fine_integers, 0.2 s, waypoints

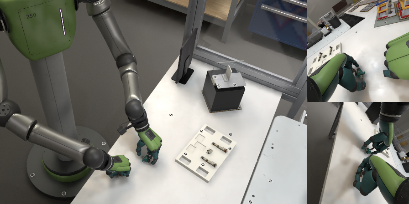R 630 3 -3, 12 -5 -99, 0 100 -5, 0, tips 18 36 106, 19 56 107, 6 43 68, -10 40 60, -21 40 54. L 637 131 17, 5 -17 -98, -94 -35 2, 35, tips 15 -11 124, 15 -78 125, 6 -43 74, -10 -40 66, -21 -39 60. Camera 1221 -334 1241, -51 41 -76, 57 82 6
63048,349,-289,-12,30212,-793,0,1788,3550,10550,1876,5575,10736,632,4336,6795,-977,3971,6006,-2125,3973,5419,63688,13136,1739,24859,-17184,2058,3519,1521,-1058,12417,1516,-7831,12546,621,-4323,7416,-986,-4000,6636,-2071,-3905,5961

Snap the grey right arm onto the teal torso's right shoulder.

63060,289,-416,-8,30211,-825,41,1846,3870,10404,1962,5265,10611,635,4341,6343,-974,4018,5753,-2135,4092,5110,63665,13136,1732,24793,-17291,2076,3130,1504,-1525,12436,1516,-7879,12539,650,-4338,7373,-986,-3999,6486,-2113,-3908,5977
